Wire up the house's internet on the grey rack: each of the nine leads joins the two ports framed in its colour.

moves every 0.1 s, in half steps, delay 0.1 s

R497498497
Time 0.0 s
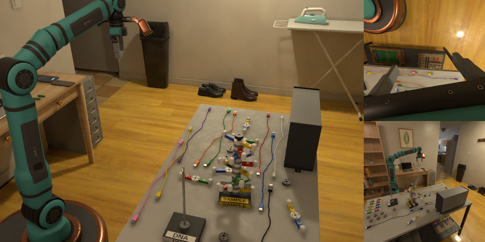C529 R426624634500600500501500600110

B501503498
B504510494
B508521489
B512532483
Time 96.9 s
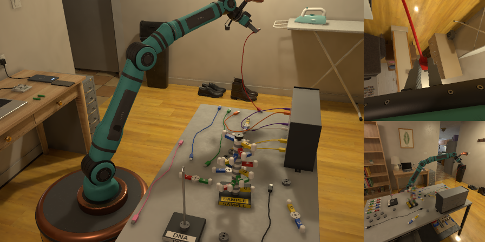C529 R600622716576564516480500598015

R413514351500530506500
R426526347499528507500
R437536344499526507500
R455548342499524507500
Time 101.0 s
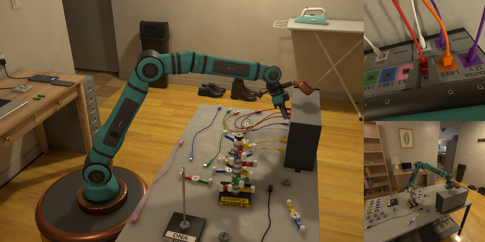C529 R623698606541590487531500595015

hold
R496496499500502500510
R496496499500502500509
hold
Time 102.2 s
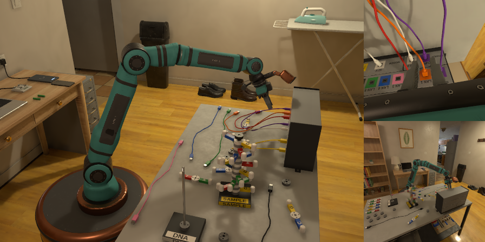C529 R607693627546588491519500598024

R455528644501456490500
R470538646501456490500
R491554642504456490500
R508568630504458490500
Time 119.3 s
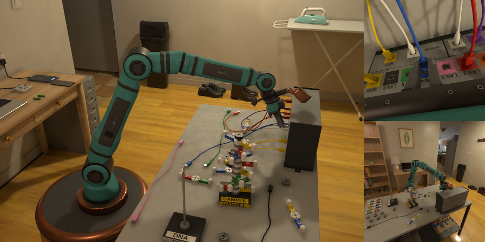C529 R614698586542590486531500595015

R514498494
R518498493
R521498493
R522498491
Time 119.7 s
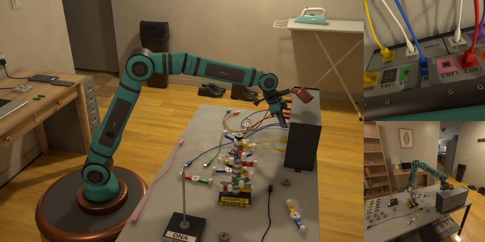C529 R616698585541590487531500595015

hold
hold
R506498497
R497498500
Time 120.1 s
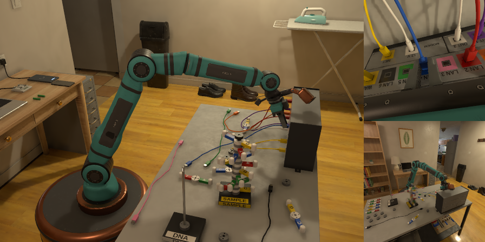C529 R617698585540591487531500595015

R496498501
hold
hold
hold
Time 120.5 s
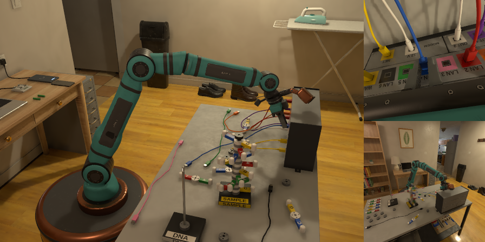C529 R617698585542590487531500595015

R496498499500500500510
R496498499500500500509
hold
hold
R487488499
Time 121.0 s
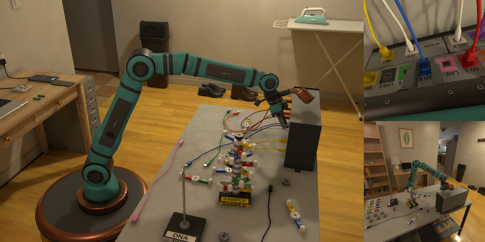C529 R616698585541590487531500595024

R467474496500502500500
R436466488500512500500
R405466477500530500500
R385476466500548500500
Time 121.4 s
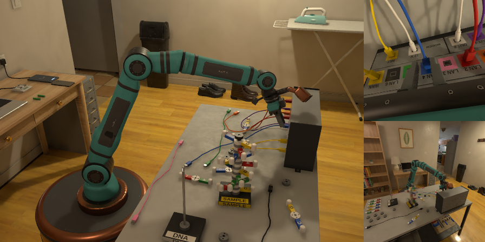C529 R612695584541590486533500595024

R379486464500560500500
R382496461500564500500
R383502459499566501500
R383504459499566501500
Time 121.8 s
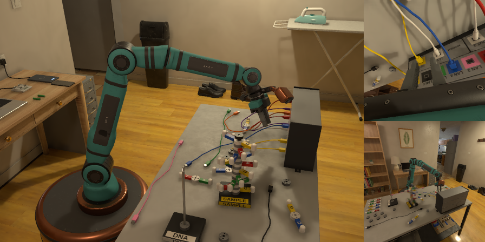C529 R592692579535590474561499579024

R383506459499566501500
R382508461499566501500
R382510461499566501500
R382512461499566501500
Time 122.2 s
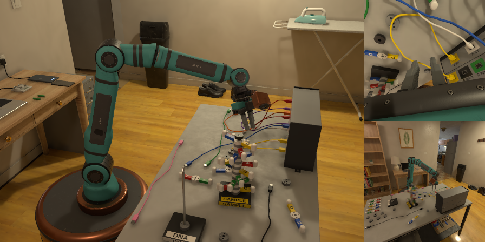C529 R572694572522590462587499549024

R383512462500566503500
R383514462500566503500
R385516464500566503500
R384520465499566501500
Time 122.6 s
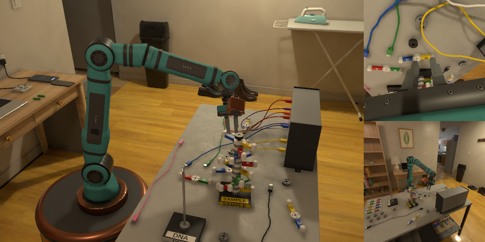C529 R551696565506590457599499512024

R385522464499566501500
R384524465500566503500
R385526466500566503500
R385532466500564503500
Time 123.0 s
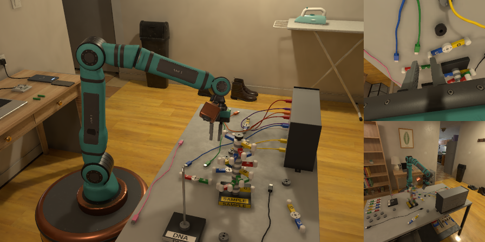C529 R531700559488590458596499472024

R384542468501560501500
R398550470501548501500
R423552479501530501500
R457542486
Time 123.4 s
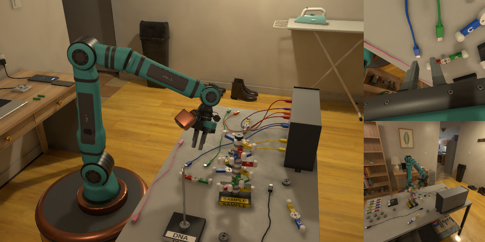C529 R511708554474590465580500439024

R480524495
R491508497
hold
hold
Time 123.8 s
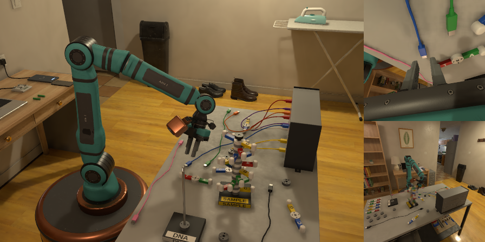C529 R506713552471590467576501435024

hold
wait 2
R500500503
hold
hold
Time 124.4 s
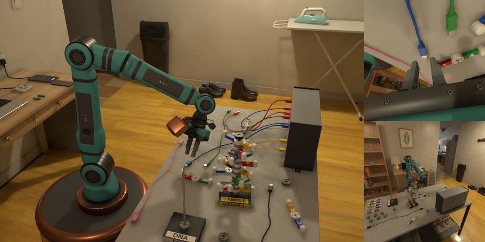C529 R506714552471590467576501435024

hold
hold
R497516497
R493532496499502499500
R491546494
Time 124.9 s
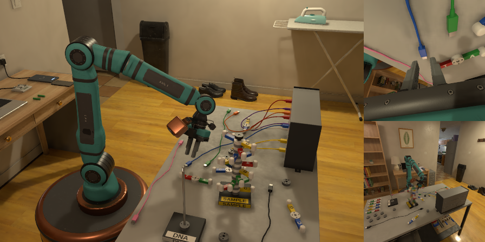C529 R506715552471590467576501435024

R493542496
R494534497
R496524499500502500500
R496514499
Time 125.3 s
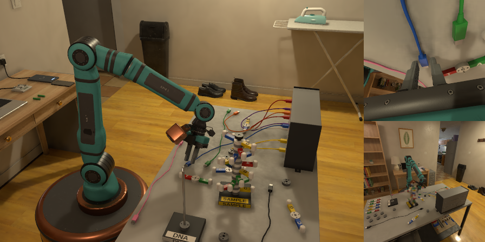C529 R505722551471590467576500434024

hold
hold
hold
R499498501500500500476
hold
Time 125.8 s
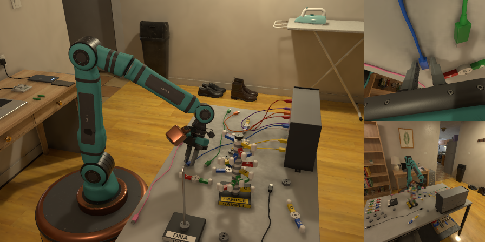C529 R505724551471590467575500434024

hold
hold
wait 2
R499470501500496500500
R501440504500490500500
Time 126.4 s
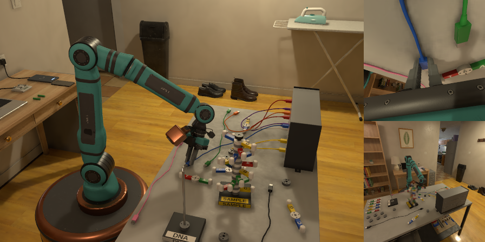C529 R505724551471590467575500434015

R507396513501472499500
R514370522501454499500
R526354534503440497500
R535352545503438497500
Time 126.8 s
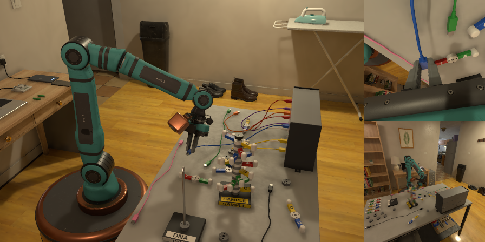C529 R507706554478590463586500449015

R546356556501438499500
R555360564501440499500
R568370571503440500500
R577378575503442500500
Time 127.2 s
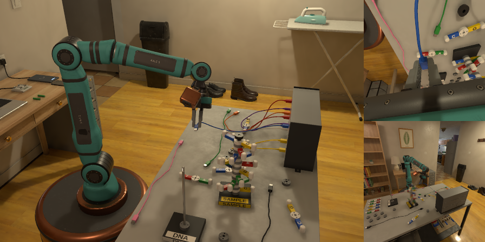C529 R515681564493591458599500485015

R593394579503442500500
R604408582501444499500
R620428583501444499500
R631444583501446499500
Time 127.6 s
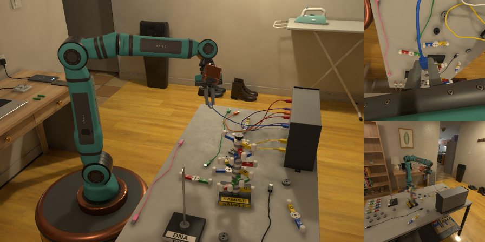C529 R532663577507591459598501520015

R641464579501448499500
R647480576500448497500
R651496571500450497500
R651508568500450497500
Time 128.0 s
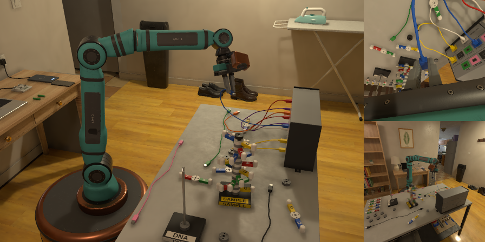C529 R556656591520591464587501550015

R652522561500452497500
R652534556500452497500
R649546550500450497500
R648558546500450497500
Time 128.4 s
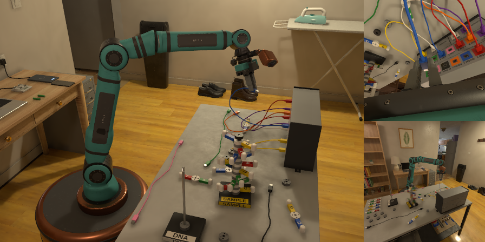C529 R583660602530591471568501573015

R642572535501448496500
R635584525501448496500
R610584510501456496500
R585576499501466496500
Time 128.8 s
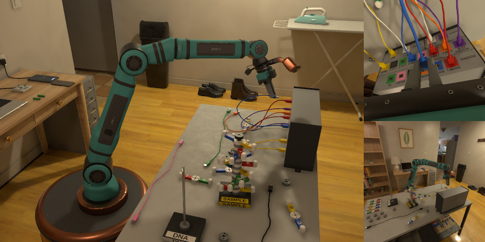C529 R608673609538590481542501591015

R555550492501480496500
R534524491
R517504494
R507498496500500500500
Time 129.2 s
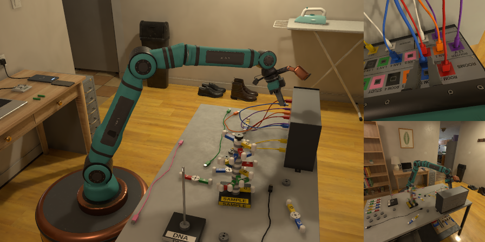C529 R618681608542590486531500595015

hold
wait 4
R497496497
hold
hold
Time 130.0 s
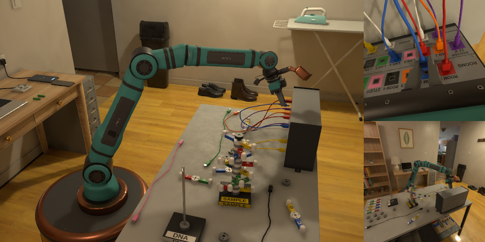C529 R619681608542590486531500595015

R501496496
R506494494
R510494493
R510496493
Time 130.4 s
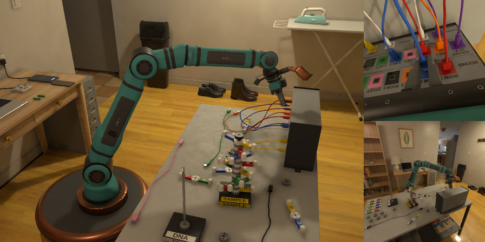C529 R619681607542590486531500595015

R513498493
R514498494
R517496491
R517496491
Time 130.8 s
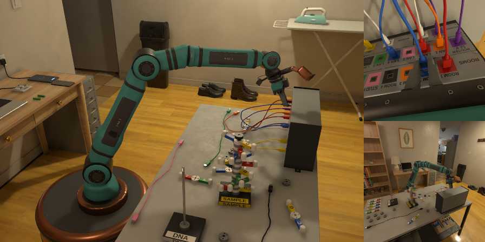C529 R622681606541590487530500595015

R517496491
R520496491
R517496491
hold
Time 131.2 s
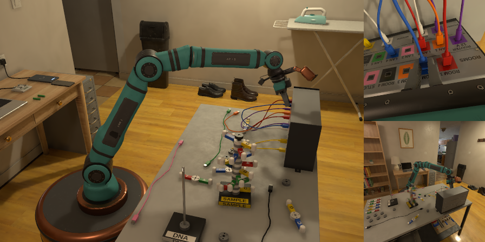C529 R623681606540591487531500595015

R504498496
R496498499
R494498500
hold
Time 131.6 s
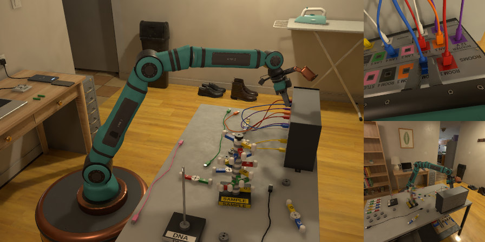C529 R623681606540590487531500595015

R494496497
hold
hold
R496496496500502500510
R494496497500502500509
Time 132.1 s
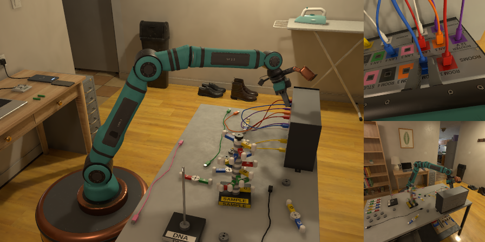C529 R623681606542590487530500595015

hold
hold
R491486492500500503500
R480468478502500507500
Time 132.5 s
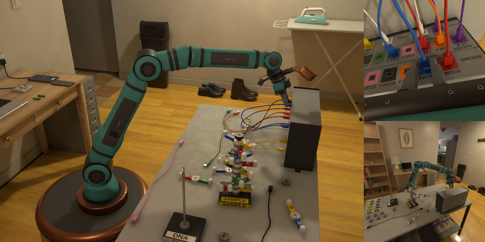C529 R623681605542590486531500595024

R464446448504500513500
R449432412506500517500
R440426375506500520500
R440434364505500518500
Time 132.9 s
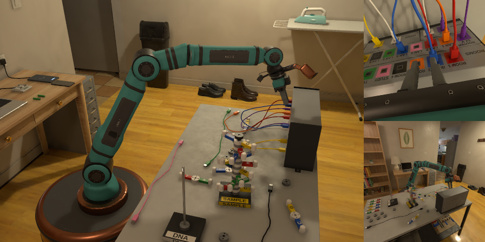C529 R618674598536593488531500595024

R443442358504502515500
R443450355504506513500
R441452351503514508500
R443460347502524507500
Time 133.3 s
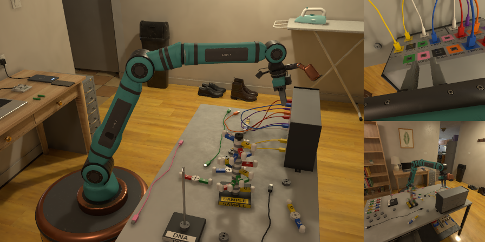C529 R608664574526596491532500595024

R444466345500534503500
R445472344499542501500
R445476344499544499500
R447480342497546497500
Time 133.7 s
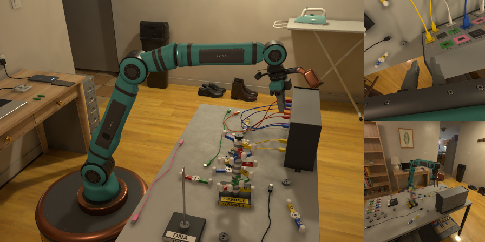C529 R599658547522597488548500588024

R448486341496546496500
R448490341493546496500
R448496341493546496500
R448500341493546496500
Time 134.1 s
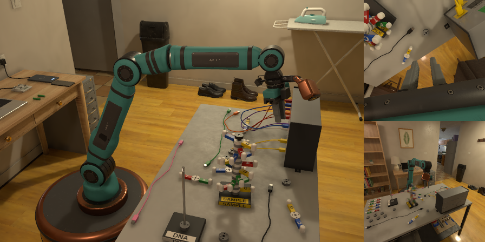C529 R589655519520596481570499571024

R448506341491546494500
R448510341490546496500
R447516342489546497500
R447520342489548497500
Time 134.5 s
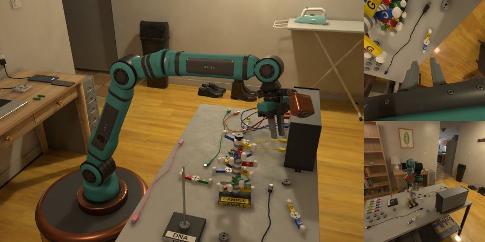C529 R580656491516595473587499549024

R447524342487548496500
R448528344486546497500
R450534345486546497500
R448540347484546499500
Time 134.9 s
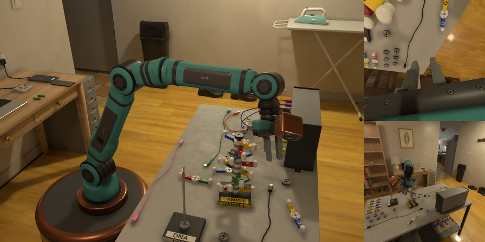C529 R571660463509593463598500522024

R448548349483546500500
R450552351482546502500
R450558354480544503500
R451564355477542503500
